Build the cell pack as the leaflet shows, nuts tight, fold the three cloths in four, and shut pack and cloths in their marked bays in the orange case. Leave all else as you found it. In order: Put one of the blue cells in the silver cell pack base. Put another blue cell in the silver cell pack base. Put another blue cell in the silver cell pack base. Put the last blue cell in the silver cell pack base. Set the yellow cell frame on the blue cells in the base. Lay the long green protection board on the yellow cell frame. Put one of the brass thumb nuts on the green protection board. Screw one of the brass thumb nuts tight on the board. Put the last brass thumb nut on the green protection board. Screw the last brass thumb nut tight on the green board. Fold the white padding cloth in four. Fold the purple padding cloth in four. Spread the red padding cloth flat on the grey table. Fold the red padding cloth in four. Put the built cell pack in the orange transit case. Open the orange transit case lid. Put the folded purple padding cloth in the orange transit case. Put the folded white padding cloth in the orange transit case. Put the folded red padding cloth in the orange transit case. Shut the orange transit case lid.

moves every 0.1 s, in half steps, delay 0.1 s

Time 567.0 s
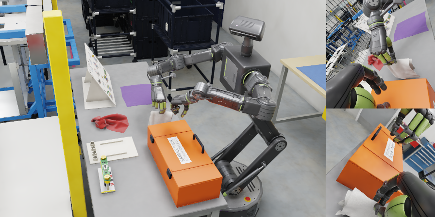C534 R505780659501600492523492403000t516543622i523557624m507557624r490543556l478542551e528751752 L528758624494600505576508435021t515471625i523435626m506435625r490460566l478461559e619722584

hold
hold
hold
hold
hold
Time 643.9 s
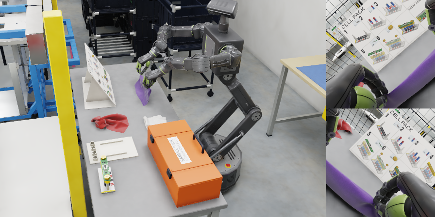C534 R472792790481598492411480459000t516547622i523554624m506555625r490543556l478542551e512753881 L484790744480598498597520511000t516457622i523445624m506447624r490457556l478458551e557721687

R504500501500500500500
hold
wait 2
R504500501 L504500501
R509502502499500502500 L509504502499500502500
R516508504497500505500 L518510503499500504500
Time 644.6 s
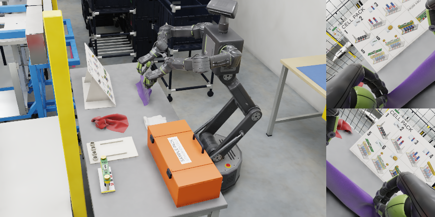C534 R472792790481598491411479459000t516547622i523554624m506555625r490543556l478542551e512754882 L485791744479598498597521511000t516457622i523445624m506447624r490457556l478458551e557721687

R521514506497500505500 L523514506500500506500
R527516506498500507500 L527516506498500507500
R528518508496500507500 L528516508498500507500t502484493
R528520508495500506500 L528518508500500506500e498516499
R525520507497500505500 L527520506500500506500e498518501
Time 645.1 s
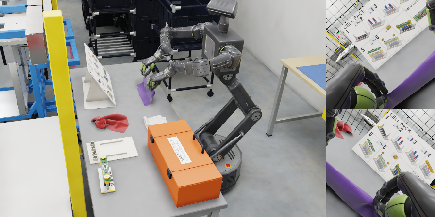C534 R478797792475596488412473460000t516547622i523554624m506555625r490543556l478542551e514758885 L491795746473596497596527511000t516457622i523445624m506447624r490457556l478458551e558726685

R525520505498500507500 L525522505498500507500e496522501
R523524506497500505500 L525524505498500507500e494522502
R523522506497500505500 L523522506e496524501
R523524508499500504500 L521524506499500504500e496528501
R523524506499500504500 L523524506500500506500e496524501
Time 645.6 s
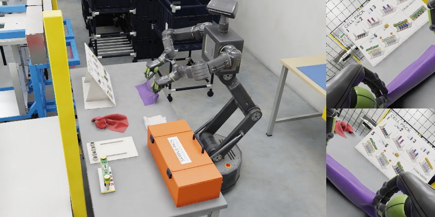C534 R484804793471595486414468461000t516547622i523554624m506555625r490543556l478542551e518763887 L497802747468595496594532511000t516457622i523445624m506447624r490457556l478458551e557731685

R520522504497500505500 L523524506500500506500e495524504
R520522504497500505500 L521524506499500504500e496528501
R518520505497500505500e507512502 L520520504499500504500e497524503
R516514504e507508504 L515514502e499516502
R509506503 L509508502
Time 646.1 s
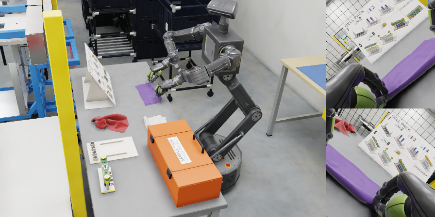C534 R489810795466593485415463461000t516547622i523554624m506555625r490543556l478542551e521768889 L502808749463593496592537511000t516457622i523445624m506447624r490457556l478458551e556738686

L504502501
hold
R502498499
hold
Ri499494498
Rt501506498i499496499m500495498r500499502l501499501 Lt501489496i499506498m500504498r500501502l500501501
Rt500496501i500501500m500500499r500499503l500499503 Lt500499500i500501500m500499500r500501504l501501503
Rt499489503i500504501m501503501r500498508l501498504 Lt499507502i501497501m500495501r500502508l501502507
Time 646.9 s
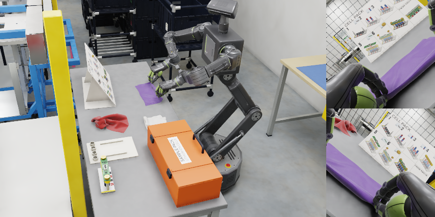C534 R490811795466593485415463461000t516547622i523554624m506555625r490543556l478542551e521769889 L503809749463593496592537511000t516457622i523445624m506447624r490458556l478458551e556739686

Rt499488503i501504501m501504501r500499505l501498507 Lt499508502i501497501m500495502l501502506
Lt499508502i501497501
Rt500492500i500505500m500506500r500500502 Lt500507501i500494501m500494501r500500502l500501502
Rt500495500r500500502 Li500495500m500496500r500500502
Rt500497500r500500502 Ll500500501
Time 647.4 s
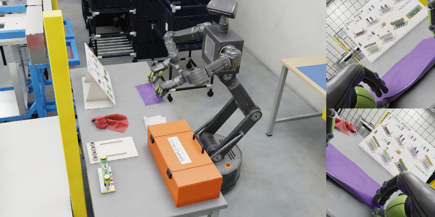C534 R490811795466593485415463461010t515534625i524559625m507560626r490541563l479539559e521769889 L503809749463593496592537511010t515466625i524441626m506440626r490460564l479461558e556739686

Rm500501500r500500502
Rt500496500i500505500m500504500 Lt500504500i500496500m500495500
Rr500499501
Lt500504500
Lm500499500
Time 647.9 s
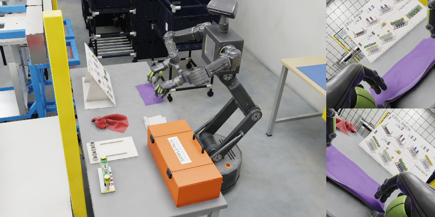C534 R490811795466593485415463461023t515528624i523566625m507566625r490540566l479539559e521769889 L503809749463593496592537511023t515472625i524434625m506433625r490460566l478461559e556739686

Rt500495500i500504500m500504500 Lt500505500i500495500m500496500
Rm500504500
hold
hold
Rt500497500i500503500m500503500 Lt500503500i500498500m500498500
Lm500498500
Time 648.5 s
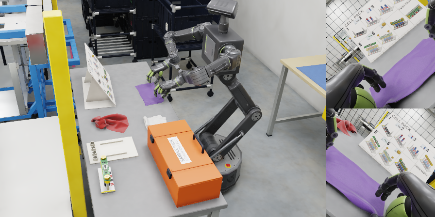C534 R490811795466593485415463461033t515523624i523571625m507571625r490540566l479539559e521769889 L503809749463593496592537511033t515477625i524429625m506429626r490460566l478461559e556739686

Rt500498500
hold
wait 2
R502488501t500499500 L502494501i500499500m500499500
R504478501501498498500t500498500i500502500m500502500 L502490501t501501500
R504466501503496495500 L502484501499500498500i500499500
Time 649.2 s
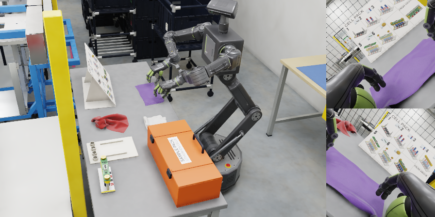C534 R490809795467593485415464461038t515520624i523573625m507573625r490540566l479539559e521769889 L503808749463593496592537511038t514480625i524427625m506427626r490460566l478461559e556739686

R506456498506494492500t500497500i500503500m500503500 L504476499501500496500t500502500i500498500m500498500
R503456495508488491500 L505468496500502494500
R499460490508480491500 L504464493500504494500t500502500i500498500m500498500
R494468487508476491500 L500460487502506491500e523454485
R492476486506472492500 L499458484501508489500
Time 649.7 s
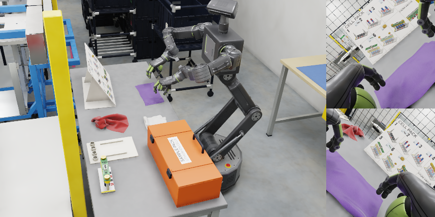C534 R490799794476596487418473449044t515517624i523576625m507577625r490540566l479539559e518761890 L503801748468595497594532509042t515482625i524424626m507424626r490460566l478461559e558734684

R490480486506472492500 L497458478499510490500
R490480486506472492500e490460501 L496458474499512490500
R491478484506470494500e489462497 L495460468501514489500
R491480484506470494500 L494464466501514489500
R491482484506472492500 L492464467499514490500e546476478
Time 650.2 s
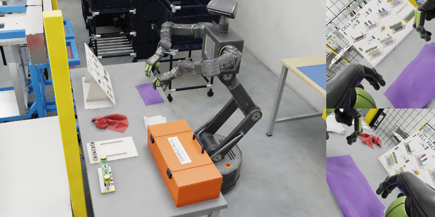C534 R487794789486598488434482427044t515517624i523576625m507577625r490540566l479539559e516751890 L502791741478598499598522498043t515482625i524424626m507424626r490460566l478461559e569721678

R491482484506472494500 L492464467499516490500t500501500i500499500m500499500e542486481
R493484483506470494500 L491466465500516492500e541484483
R494488481505470496500 L491468465500516492500e534488488
R496492478504470499500 L492470467500516492500e528498489
R497494476502470499500t500499500i500501500m500501500 L492472467500516494500
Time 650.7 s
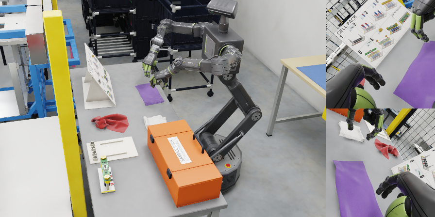C534 R485790784495599491457490410044t515517624i523576625m507577625r490540566l479539559e512744886 L500782731488599501598512483045t515483625i524423626m507423626r490460566l478461559e580716673

R497498476502470499500 L491478465498516494500
R496496474502470499500 L491480465497518497500e517502493
R497498476504470501500 L491482465499518496500e510516493
R497498476504470501500 L491484465499518496500
R497498476502470499500 L491486465497518497500
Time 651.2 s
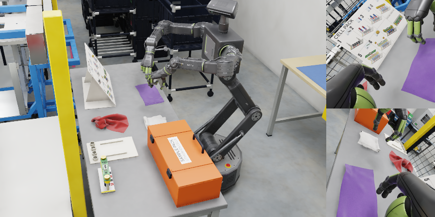C534 R484790777498600493484493401046t514516624i523577625m507578625r490540566l479539559e509744878 L497777721493600502594507468045t515483625i524423626m507423626r490460566l478461559e586717671

R497498476502470499500 L492484467498518499500
R497500476502470501500 L493486471499516498500
R499498475502470501500 L494488475499514496500
R500498479502472499500 L496488480498512499500
R499498484502476499500 L498492486498510499500
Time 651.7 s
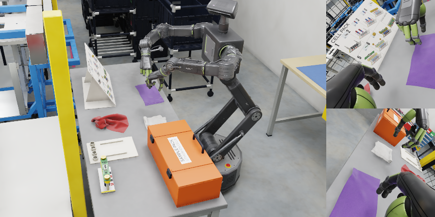C534 R483790770500600495513495401046t514516624i523577625m507578625r490540566l479539559e506746867 L495774713496600502588505453045t515483625i524423626m507423626r490460566l478461559e587720670

R499498490502484501500 L500494492499506498500
R500498494502490501500 L499494496
R499496498500496500500
hold
hold
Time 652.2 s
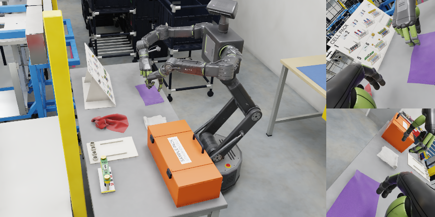C534 R482790767501600497524497403046t514516624i523577625m507578625r490540566l479539559e504747860 L495773710497600502587504450045t515483625i524423626m507423626r490460566l478461559e587720670

hold
hold
R501500504 L501498504
R502500506
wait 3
R502502501
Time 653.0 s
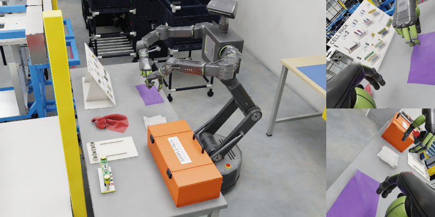C534 R482790767501600497524496403046t514516624i523577625m507578625r490540566l479539559e505747860 L495773711497600502587504450045t515483625i524423626m507423626r490460566l478461559e587720670

R504508499
R509518495500496500500
R510528493
R512538492500496500500e500514485
R512546492500496500500
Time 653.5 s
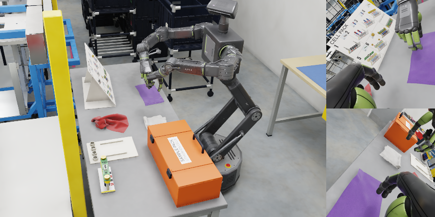C534 R484796766501600497526497403046t514516624i523577625m507578625r490540566l479539559e505749859 L495773711497600502587504450045t515483625i524423626m507423626r490460566l478461559e587720670

R510550493498496501500
R507550496
R504544501500498500500
R501534502
R501522502
